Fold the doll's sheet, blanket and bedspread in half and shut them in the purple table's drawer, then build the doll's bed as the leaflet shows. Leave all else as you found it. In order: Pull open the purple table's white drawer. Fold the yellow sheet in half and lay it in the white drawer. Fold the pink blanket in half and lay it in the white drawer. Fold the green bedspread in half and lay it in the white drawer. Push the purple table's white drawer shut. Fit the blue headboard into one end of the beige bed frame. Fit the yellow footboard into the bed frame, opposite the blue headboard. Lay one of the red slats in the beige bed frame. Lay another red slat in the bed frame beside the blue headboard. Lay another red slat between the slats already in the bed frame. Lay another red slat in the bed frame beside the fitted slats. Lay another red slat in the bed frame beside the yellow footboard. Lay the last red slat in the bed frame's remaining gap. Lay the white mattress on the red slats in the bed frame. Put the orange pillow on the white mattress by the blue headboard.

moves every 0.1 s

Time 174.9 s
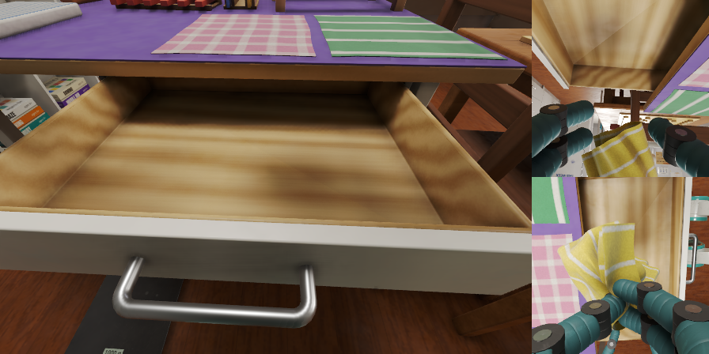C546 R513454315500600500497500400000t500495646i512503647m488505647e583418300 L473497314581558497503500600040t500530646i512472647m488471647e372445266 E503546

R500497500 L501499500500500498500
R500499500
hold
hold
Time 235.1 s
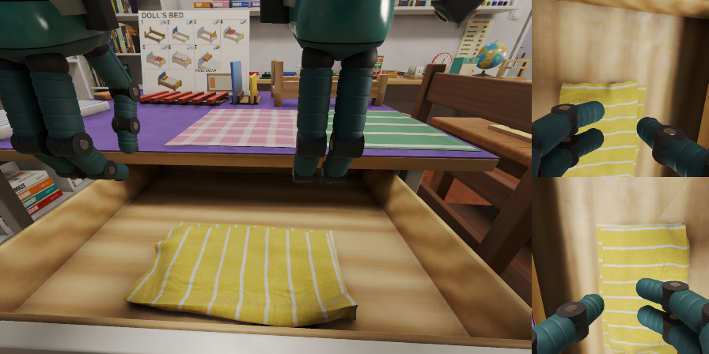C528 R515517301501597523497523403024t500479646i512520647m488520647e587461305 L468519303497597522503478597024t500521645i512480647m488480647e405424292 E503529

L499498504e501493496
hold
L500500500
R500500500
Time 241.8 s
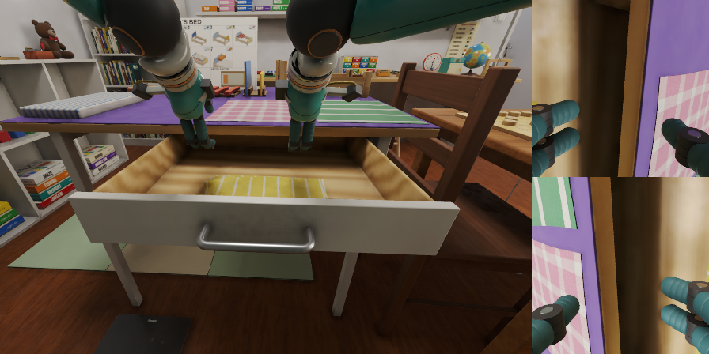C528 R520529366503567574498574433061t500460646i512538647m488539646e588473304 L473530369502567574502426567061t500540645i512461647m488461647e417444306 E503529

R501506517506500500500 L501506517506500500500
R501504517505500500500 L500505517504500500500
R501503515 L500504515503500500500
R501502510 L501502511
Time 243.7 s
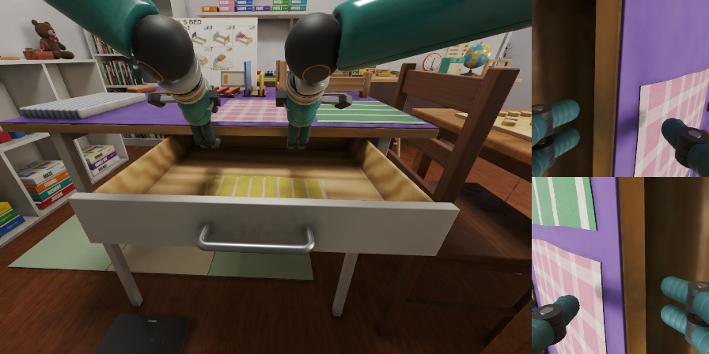C528 R520531377503561579497579439061t500460646i512538647m488539646e585476304 L473533379502562579502421562061t500540645i512461647m488461647e420449308 E503529

R500502505 L501502505
R500502505 L500502505
R500502505 L500502505500501499500
R500503505 L500502505
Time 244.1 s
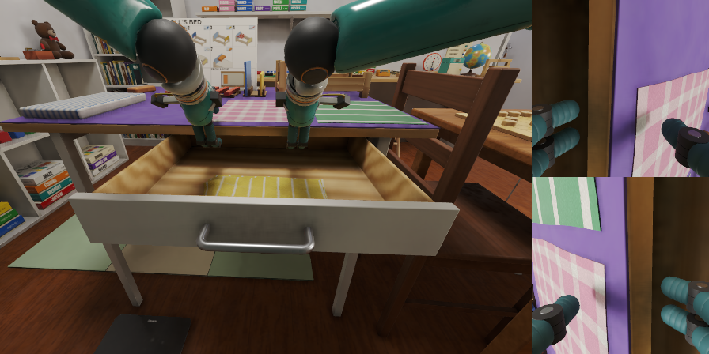C528 R520532379503561579499579439061t500460646i512538647m488539646e584476304 L474533381503562579502421562061t500540645i512461647m488461647e420450308 E503529

R500503505 L500503505
R500503505 L500504505
R500504504 L500504505
R500504504 L500504504e505502502
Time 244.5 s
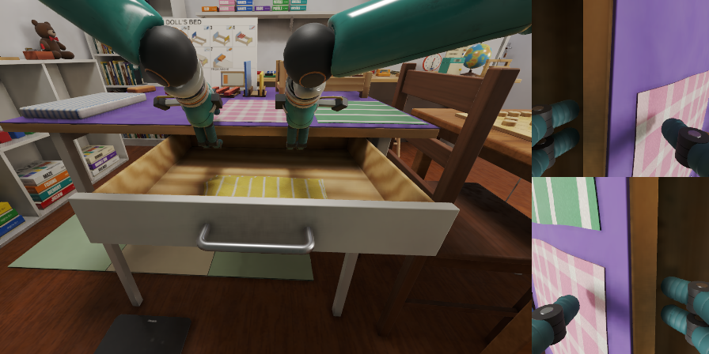C528 R520534381503562579499579438061t500460646i512538647m488539646e583477304 L474535383503562579502421562061t500540645i512461647m488461647e421452309 E503529

R500504503 L500504503e505502502
R500504503 L500504503e502503501
R501505502 L500505502e502504501
R500506502 L500505501
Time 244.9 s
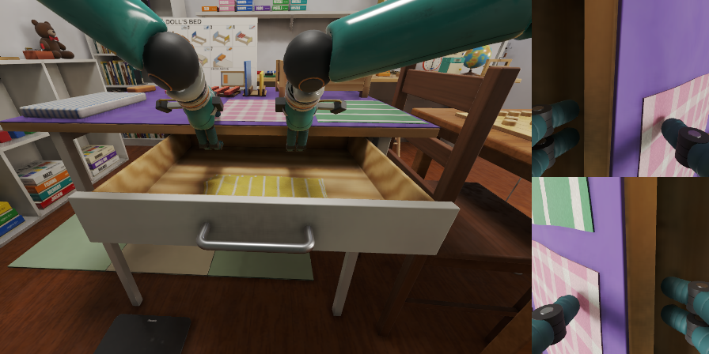C528 R520535382503562579499579438061t500460646i512538647m488539646e582478304 L474537385503562579502421562061t500540645i512461647m488461647e422453309 E503529

R500504501 L500503501
R500503500 L500503501
hold
R500500500 L500500500
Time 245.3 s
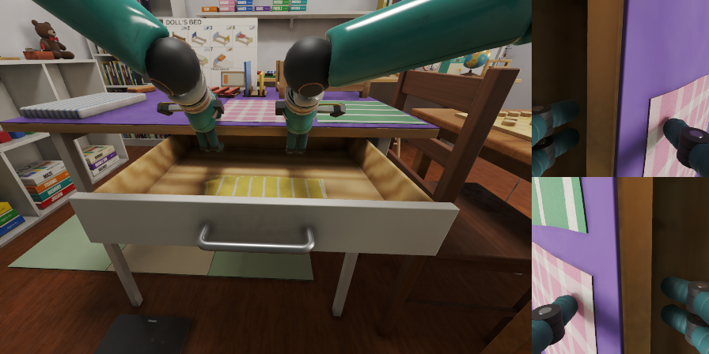C528 R520536382503561579499579439063t500459646i512538647m488539646e582479304 L474538385503561579502421561063t500541645i512461647m488461647e422454309 E503529

hold
hold
Lt500498500
Rt500502500
hold
hold
Lt500498500
L500501500
hold
Rt500502500 L500502500t500497501
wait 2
Rt500502499 Lt500497500
hold
Lt500496499
Rt500502500
R500501500
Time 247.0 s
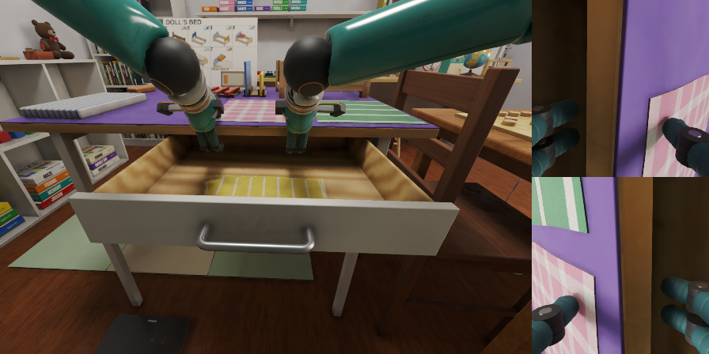C528 R520536382503561579499579439061t500460645i512538647m488539646e582479304 L474537385503561579502421561062t500541646i512461647m488461647e422454309 E503529

R500501499 L500502498
R500501497 L500502497
R500501495 L499502494
R500501493 L499502492
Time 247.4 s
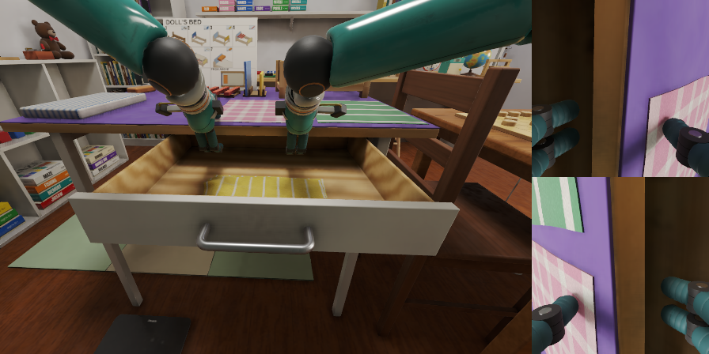C528 R520536381503561579499579439062t500460645i512538647m488539646e582479304 L474538383503561579502421561062t500541646i512461647m488461647e422454309 E503529

R500501493 L500502491
R499501492 L500503491
R500501492 L500503491t500495500
R500501492 L500502491
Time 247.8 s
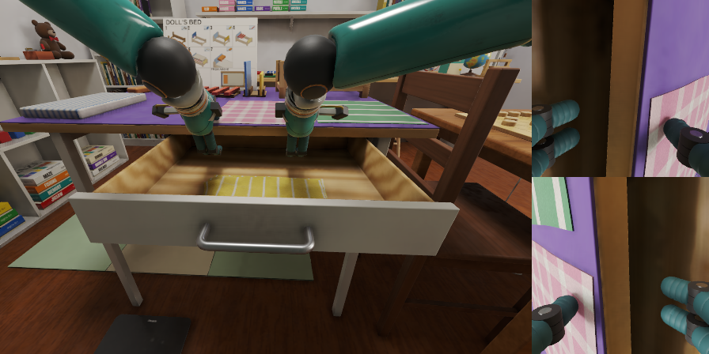C528 R520536377503561579499579439062t500459645i512538647m488539646e584479304 L474538380503561579502421561063t500542646i512461647m488461647e420454309 E503529

R500501493 L499502491
R500501493 L499503492
R500501493 L500503491t500494499
R500501492t500503501 L500503491
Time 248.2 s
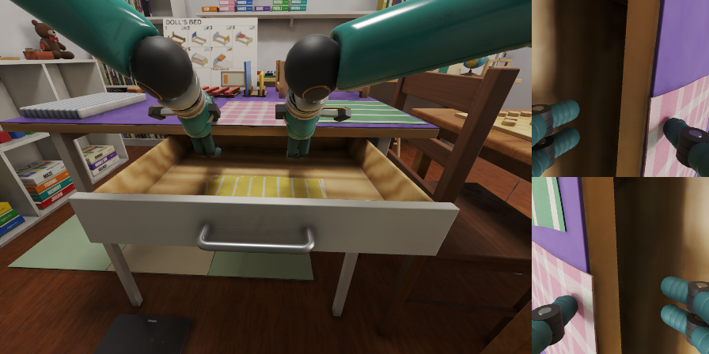C528 R520536374503561579499579439062t500459645i512538647m488539646e585479303 L474538376503561579502421561062t500541646i512461647m488461647e419454308 E503529

R499501492 L499503491
R499500493t500504500 L499503491
R499501493 L499503491
R500501493 L500503491
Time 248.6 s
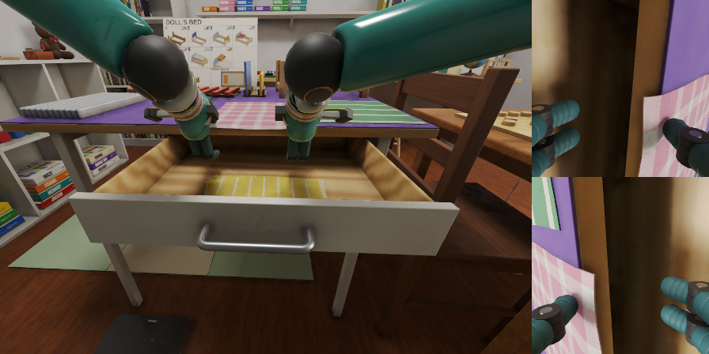C528 R520536371503561579499579439062t500459646i512538647m488539646e586479303 L473538373503561579502421561062t500541645i512461647m488461647e417454308 E503529

R500501495t500504500 L500503493t500493500
R500501497
L499503498
Rt500504499
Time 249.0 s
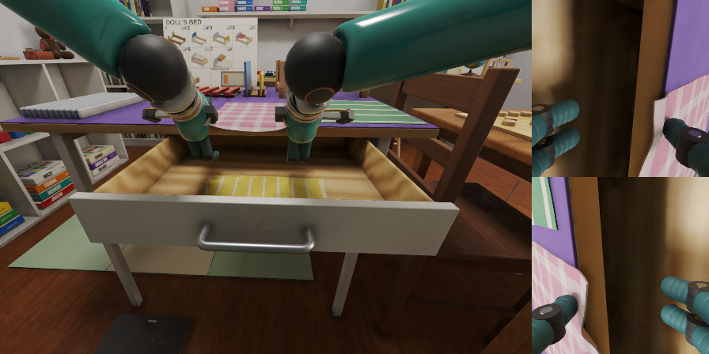C528 R520536370503561579499579439062t500459646i512538647m488539646e586480303 L473537372504561579502421561062t500541646i512461647m488461647e417454307 E503529

hold
Rt500505499
hold
Lt500493499
Rt500504500i500499500m500499500 L500503499t500494499i500501500m500501500
R500500501t500501500i500495500m500495500 L500501499t500498500i500505500m500505500
R500497501 L500499500t500499500
R500495502t500501500i500495500m500495500 L500497501t500499500i500505500m500505500
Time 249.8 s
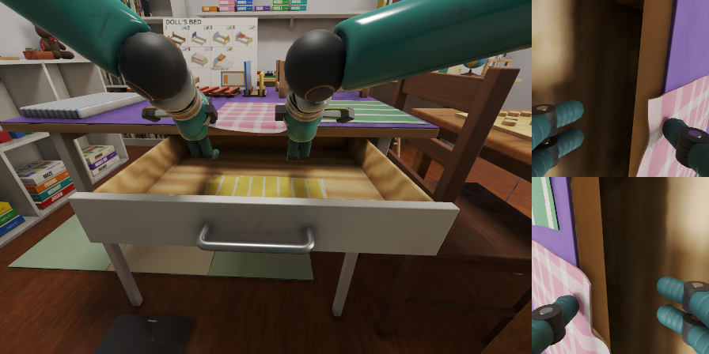C528 R520536370503562579499579438057t500460645i512535647m488535647e586479303 L473537372503562579502421562058t500540645i512465647m488465647e417453307 E503529

R500495503i500495500m500495500 L500496502t500499500i500505500m500505500
R500495503i500494500m500495500 L500495502t500501500i500505500m500505500
R500495502i500494500m500495500 L500495502t500501500i500505500m500505500
R500496501t500499500i500494500m500495500 L501496501i500505500m500505500
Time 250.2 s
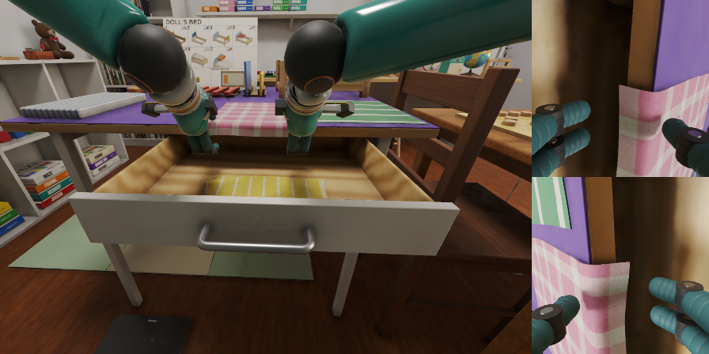C528 R520534371503561579499579439052t500460645i512529647m488530647e586478303 L473535372503562579502421562053t500540645i512470647m488470647e416452307 E503529

R500497501i500494500m500495500 L500497501i500505500m500505500
R500497501i500494500m500495500 L500497501i500505500m500505500
R500496501i500494500m500495500 L500496501i500505500m500505500
R500496501i500494500m500495500 L500496501i500505500m500505500
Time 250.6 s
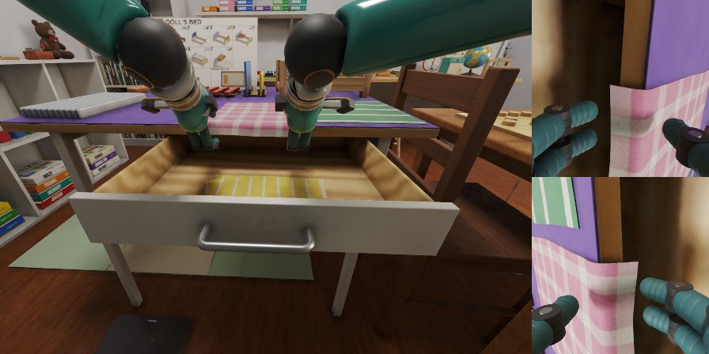C528 R520532371503561579499579439047t500460645i512523647m488525647e586477303 L473534373503562579502421562048t500541645i512475647m488475647e416451307 E503529

R500497502i500494500m500495500 L500497501i500505500m500505500
R500497502i500494500m500495500 L500497501i500505500m500505500
R500496501i500494500m500495500 L500496502i500505500m500505500
R500496501i500494500m500495500 L500496501i500505500m500505500
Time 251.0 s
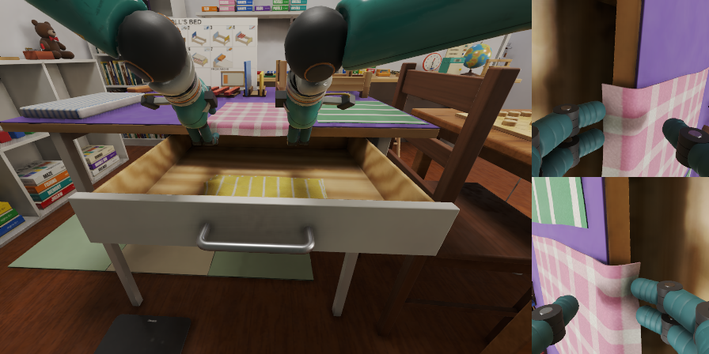C528 R520531372503561579499579439040t500460645i512515647m488519647e587476304 L473532373503562579502421562042t500541645i512482647m488481647e416450307 E503529

R500497501i500494500m500495500 L500497501i500505500m500505500
R500498501i500494500m500495500 L500498501i500505500m500505500
Ri500494499m500495500 Li500505500m500505500
Ri500494499m500495500 Li500505500m500505500
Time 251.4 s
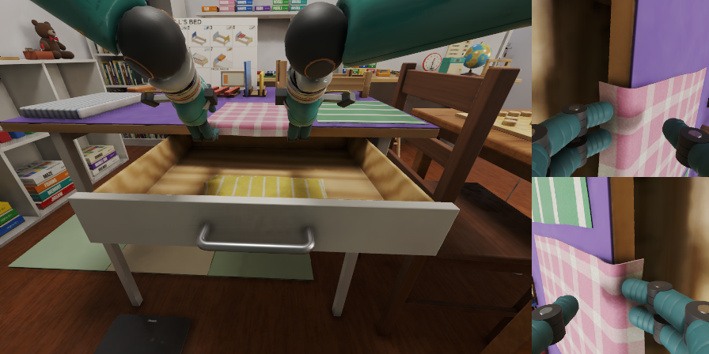C528 R520530372503561579499579439034t500460645i512509647m488513647e587476304 L473531374503562579502421562036t500541645i512487647m488487647e416450306 E503529

Ri500494500m500495500 L500500500i500505500m500505500
R500500500i500495500m500495500 Li500505500m500505500
Ri500495500m500495500 Li500505500m500505500
Ri500495500m500495500 Li500505500m500505500
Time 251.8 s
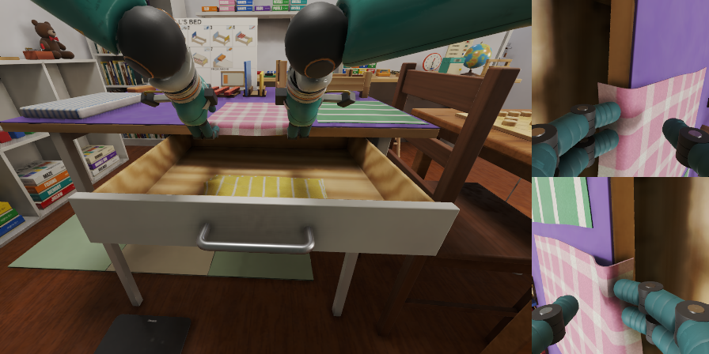C528 R520530372503561579499579439028t500460645i512503647m488508647e587476304 L473531374503562579502421562031t500541645i512492647m488492647e416450306 E503529

Rm500495500 Li500506500m500506500
Rm500495500 Li500506500m500506500
Rm500494500 Li500505500m500506500
Rt500508499i500494497m500495497 Lt500491499i500505497m500505497
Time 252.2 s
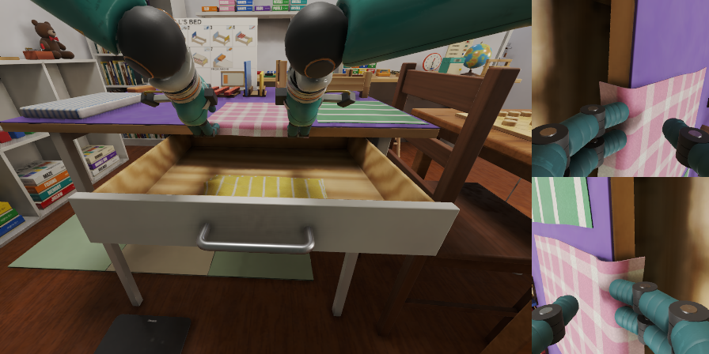C528 R520530372503561579499579439024t500460645i512500647m488502647e587476304 L473531374503562579502421562025t500541645i512498647m488499647e416450306 E503529

Rt500504500i500500499m500497500 Lt500496500i500502499m500502499
Rt500505500i500501500m500499500 Lt500495500i500501500
Rt500504500 Lt500496500m500499501
Rt500505500
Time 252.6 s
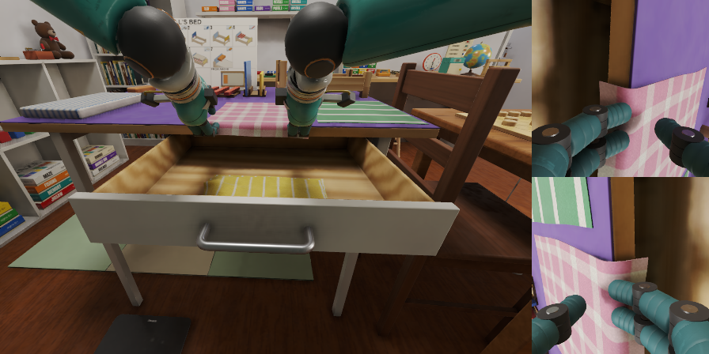C528 R520530372503561579499579439017t500466645i512500646m488500647e587476304 L473531374503562579502421562017t500534645i512500647m488500646e416450306 E503529

Lt500495500
Rt500504500 Lt500496500
Rt500504500 Lt500496500
Rt500504500 Lt500496500
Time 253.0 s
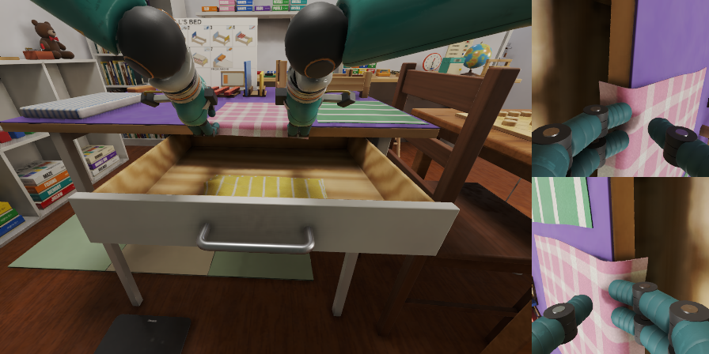C528 R520530372503561579499579439012t500471645i512500646m488500647e587476304 L473531374503562579502421562012t500529645i512500647m488500646e416450306 E503529

Rt500504500 Lt500496500
Rt500504500 Lt500496500
Rt500504500 Lt500496500
Rt500504500 Lt500496500
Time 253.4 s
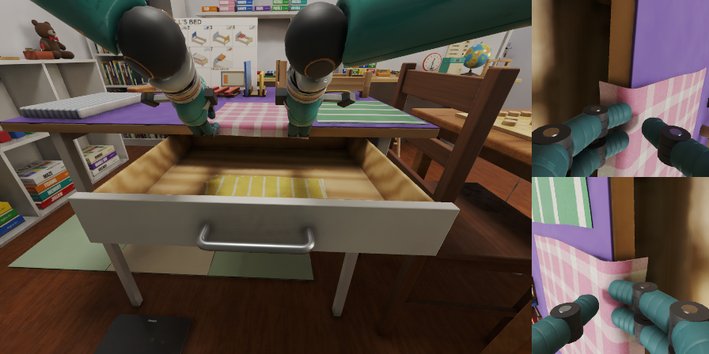C528 R520530372503561579499579439007t500476645i512500646m488500647e587476304 L473531374503562579502421562007t500524645i512500647m488500646e416450306 E503529

Rt500504500 Lt500496500
Rt500504500 Lt500496500
Rt500504500 Lt500496500
Rt500504500 Lt500496500
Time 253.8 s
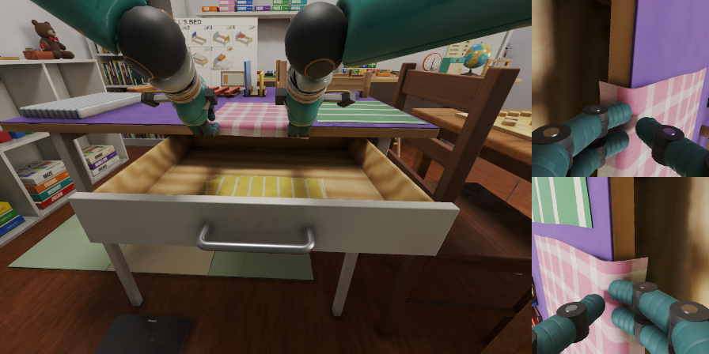C528 R520530372503561579499579439003t500480645i512500646m488500647e587476304 L473531374503562579502421562003t500520645i512500647m488500646e416450306 E503529

Rt500504500i500516500m500515500 Lt500496500i500484500m500485500
Rt500494500i500518500m500522500 Lt500506500i500482499m500477500
Rt500485500i500530500m500527500 Lt500516500i500469500m500472500
R501500499t500478500i500524501m500528500 Lt500522500m500471500
